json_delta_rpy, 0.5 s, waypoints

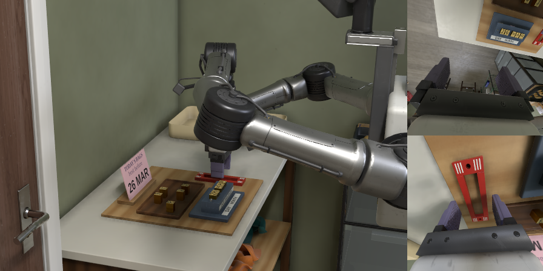R 558 -341 47, 0 0 -100, 2 100 0, 64. L 479 3 297, 0 0 -100, 0 -100 0, 94. Camera 91 1529 815, 25 -91 -32, -96 -27 1

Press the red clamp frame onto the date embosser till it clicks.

{"right": {"position": {"x": 0.3, "y": 1.5, "z": -10.9}, "rotation": {"roll": 0.0, "pitch": 0.0, "yaw": -0.2}}, "left": {"position": {"x": 0.1, "y": 0.1, "z": 0.1}}}
